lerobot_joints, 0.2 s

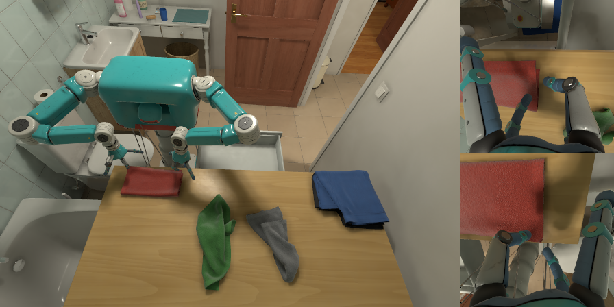R joints 74 49 -77 135 71 -81 -122, 314 -121 916, 12 11 -99, -70 -69 -17, 31, tips 0 -22 123, 96 0 109, 0 22 123, -96 0 108. L joints 85 58 -89 138 -106 69 -124, 314 158 916, 11 -10 -99, -70 70 -15, 30, tips 0 22 123, 96 0 108, 0 -22 123, -96 0 109. Torso joints 451. Base. Camera 883 376 1881, -57 2 -82, -3 100 4
{"right_j1.pos": 74.4, "right_j2.pos": 48.8, "right_j3.pos": -76.7, "right_j4.pos": 135.5, "right_j5.pos": 71.0, "right_j6.pos": -81.5, "right_j7.pos": -122.3, "right_grip.pos": 24, "right_thumb_x.pos": 0.0, "right_thumb_y.pos": -22.0, "right_thumb_z.pos": 123.1, "right_index_x.pos": 96.2, "right_index_y.pos": 0.0, "right_index_z.pos": 108.7, "right_middle_x.pos": 0.0, "right_middle_y.pos": 21.9, "right_middle_z.pos": 123.3, "right_ring_x.pos": -96.0, "right_ring_y.pos": 0.0, "right_ring_z.pos": 108.4, "left_j1.pos": 84.7, "left_j2.pos": 57.6, "left_j3.pos": -89.5, "left_j4.pos": 138.1, "left_j5.pos": -106.0, "left_j6.pos": 69.5, "left_j7.pos": -124.2, "left_grip.pos": 24, "left_thumb_x.pos": 0.0, "left_thumb_y.pos": 22.0, "left_thumb_z.pos": 123.3, "left_index_x.pos": 96.3, "left_index_y.pos": 0.0, "left_index_z.pos": 108.5, "left_middle_x.pos": 0.0, "left_middle_y.pos": -21.8, "left_middle_z.pos": 123.4, "left_ring_x.pos": -96.3, "left_ring_y.pos": 0.0, "left_ring_z.pos": 108.6, "t1.pos": 450.8, "forward.pos": 0.0, "left.pos": 0.0, "turn_left.pos": 0.0}

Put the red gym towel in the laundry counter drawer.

{"right_j1.pos": 75.9, "right_j2.pos": 49.5, "right_j3.pos": -75.3, "right_j4.pos": 135.2, "right_j5.pos": 74.9, "right_j6.pos": -82.1, "right_j7.pos": -123.2, "right_grip.pos": 24, "right_thumb_x.pos": 0.0, "right_thumb_y.pos": -22.0, "right_thumb_z.pos": 123.1, "right_index_x.pos": 95.7, "right_index_y.pos": 0.0, "right_index_z.pos": 109.1, "right_middle_x.pos": 0.0, "right_middle_y.pos": 21.8, "right_middle_z.pos": 123.3, "right_ring_x.pos": -96.3, "right_ring_y.pos": 0.0, "right_ring_z.pos": 108.1, "left_j1.pos": 86.4, "left_j2.pos": 58.4, "left_j3.pos": -88.3, "left_j4.pos": 137.9, "left_j5.pos": -101.8, "left_j6.pos": 70.1, "left_j7.pos": -125.7, "left_grip.pos": 24, "left_thumb_x.pos": 0.0, "left_thumb_y.pos": 22.1, "left_thumb_z.pos": 123.0, "left_index_x.pos": 96.4, "left_index_y.pos": 0.0, "left_index_z.pos": 108.8, "left_middle_x.pos": 0.0, "left_middle_y.pos": -21.9, "left_middle_z.pos": 123.3, "left_ring_x.pos": -95.6, "left_ring_y.pos": 0.0, "left_ring_z.pos": 109.1, "t1.pos": 450.8, "forward.pos": -0.1, "left.pos": 0.0, "turn_left.pos": 0.0}
